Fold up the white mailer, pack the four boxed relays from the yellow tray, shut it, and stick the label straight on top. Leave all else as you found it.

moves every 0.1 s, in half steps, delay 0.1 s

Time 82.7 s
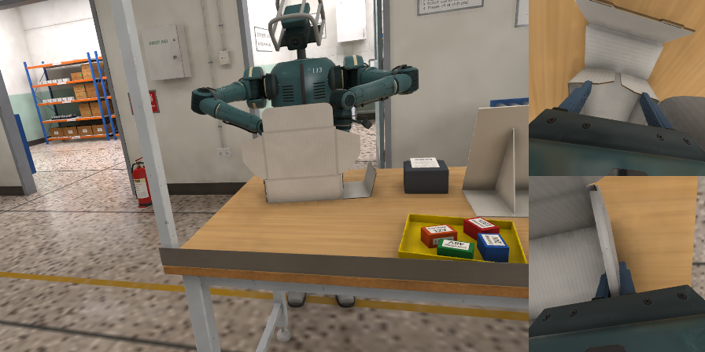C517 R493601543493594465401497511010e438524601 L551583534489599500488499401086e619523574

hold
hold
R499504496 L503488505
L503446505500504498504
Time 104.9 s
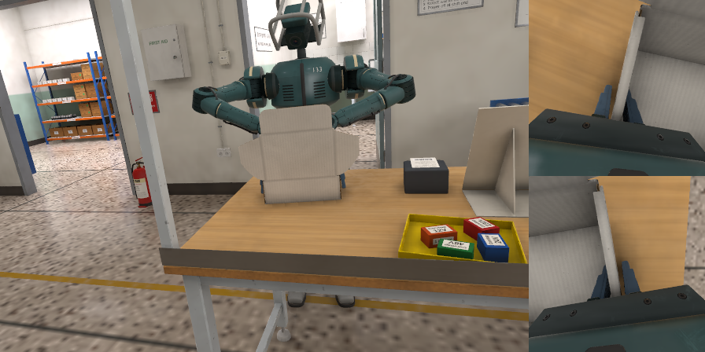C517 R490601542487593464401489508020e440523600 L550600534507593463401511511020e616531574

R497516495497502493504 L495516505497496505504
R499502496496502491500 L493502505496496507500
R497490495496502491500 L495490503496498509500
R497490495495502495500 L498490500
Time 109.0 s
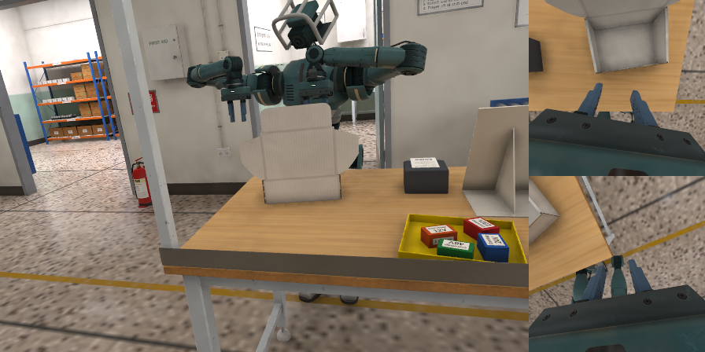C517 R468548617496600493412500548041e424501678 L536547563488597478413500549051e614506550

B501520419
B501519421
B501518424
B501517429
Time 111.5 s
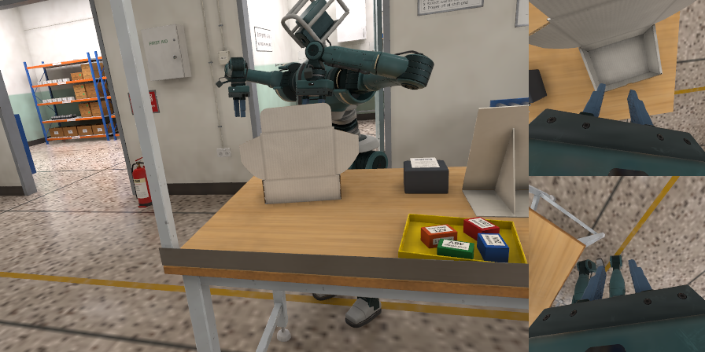C517 R468548654493600495447500585041e462501730 L536545545484598485417495556041e609515522

L581494430502470498500
L581494428502470498500e578526548
L583494429504470499500e568528548
L583496431504470499496e560520547
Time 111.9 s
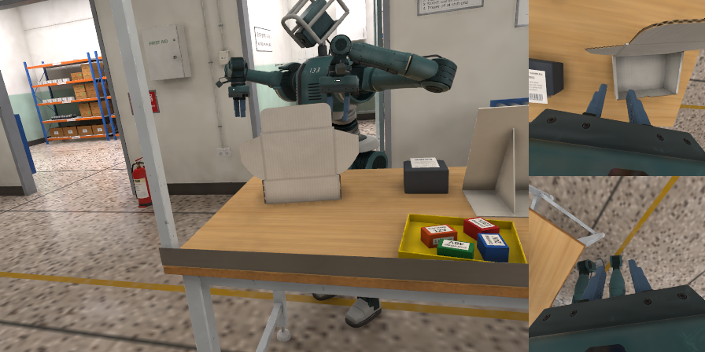C517 R468548654493600496447500585041e462501730 L553544530488598485407494536036e629520532

L581496430504470501500e559500550
L581496428504470499500e555482550
Re500500500 L579500428504468499500e546470548
L576508425502466498497e535462541
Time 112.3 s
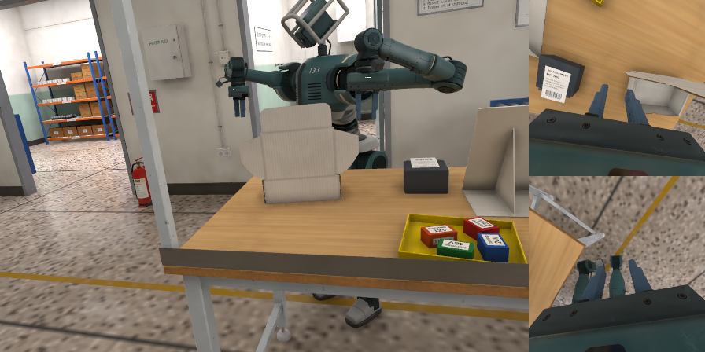C517 R468548654493600496447500585041e462501730 L571543515491599487401493514032e641521542

L564522421504460499500e520472524
L551538418504456501500
L535558417504452501500
L522570419506452499500
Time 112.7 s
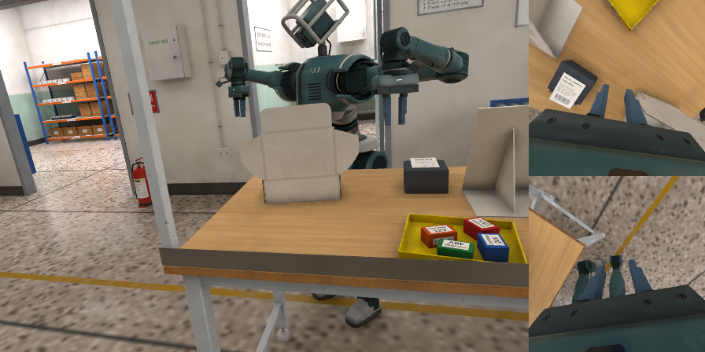C517 R468548654493600495447500585041e462501730 L585548499494599488401493485029e646515548

L514574421506452499500
L511576423506450499500
L509576424506450499500
L509576424504452499500
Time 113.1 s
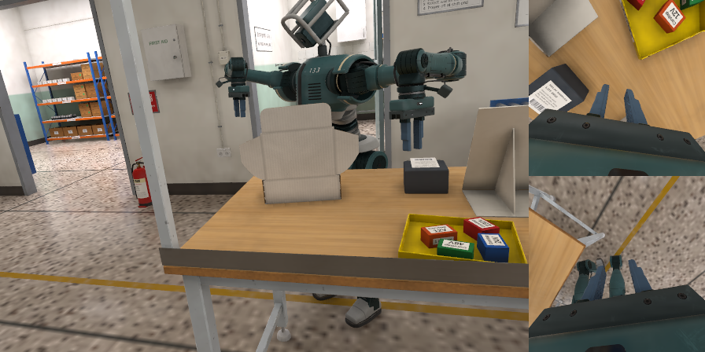C517 R468548654493600496447500585041e462501730 L590562482498600493413495451029e641514542

L509576422504452499500
L509576422504450501500
L509576422506450501500
L508570428504454501500
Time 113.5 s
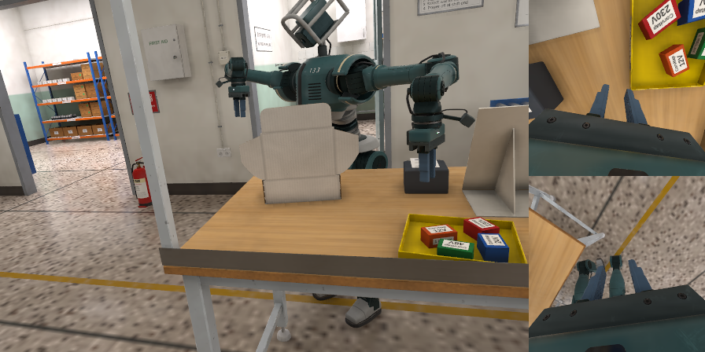C517 R468548654493600495447500585041e462501730 L593578465500600497436498423029e629517532

L501544453502472500500
L497516483
hold
L496500501498500500500
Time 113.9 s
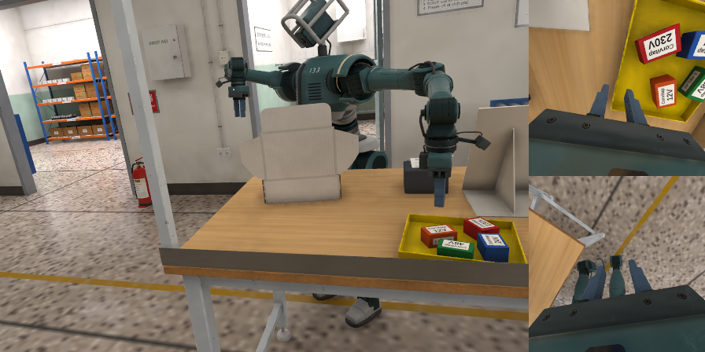C517 R468548653493600496447500585041e462501730 L595588455500600500454500411029e618521525

hold
L498500500
hold
hold
L498500500
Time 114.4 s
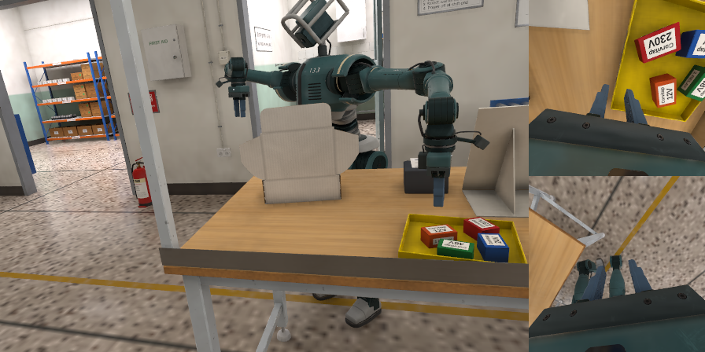C517 R468548654493600496447500585041e462501730 L594588455500600500454500411029e618520526

hold
L498500500
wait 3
L503528496500498500500
L505556495500496500500
L505562497
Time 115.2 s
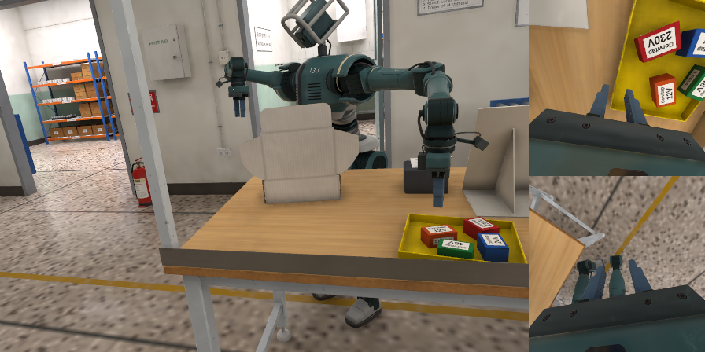C517 R468548654493600496447500585041e462501730 L594590455500600499455499411029e617521525

L502546498
L502524500
hold
hold
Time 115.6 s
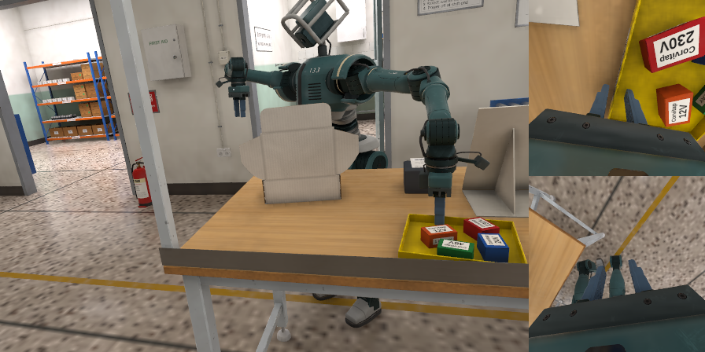C517 R468548654493600496447500585041e462501730 L595600454500600500456500410029e614523524

L500500500500500500471
hold
hold
hold
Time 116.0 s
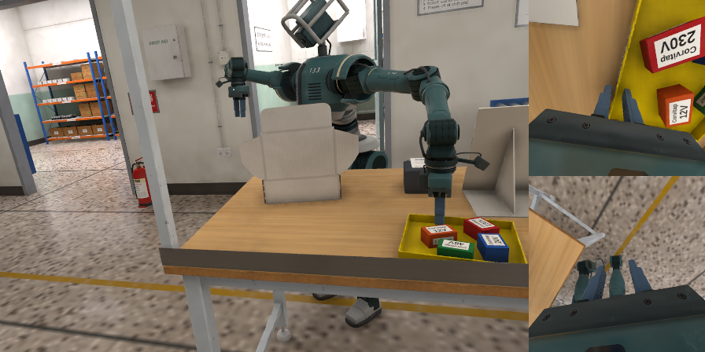C517 R468548654493600496447500585041e462501730 L595600455500600499456500410021e614523524

hold
hold
hold
hold
L480500518
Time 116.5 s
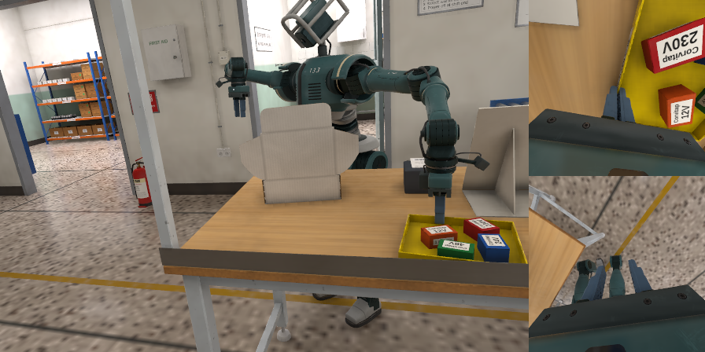C517 R468548654493600496447500585041e462501730 L595600455500600499456500410003e614523524

L462500537
L454500546
L456500546
L456500546
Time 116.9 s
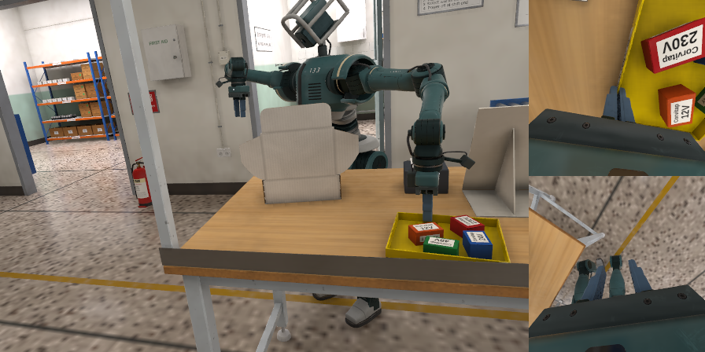C517 R468548654493600496447500585041e462501730 L589600461500600499456499410003e618521526

L460500549
L479500553
L499500559
L512500562e544488525
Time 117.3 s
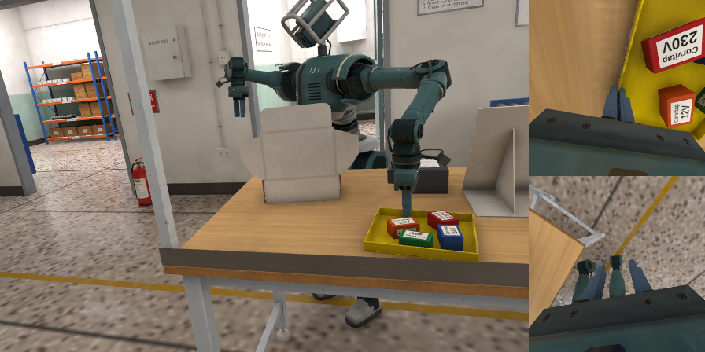C517 R468548654493600496447500585041e462501730 L581600471500600499456499410003e623519528

L516500562
L519500561
L517500556
L511500537
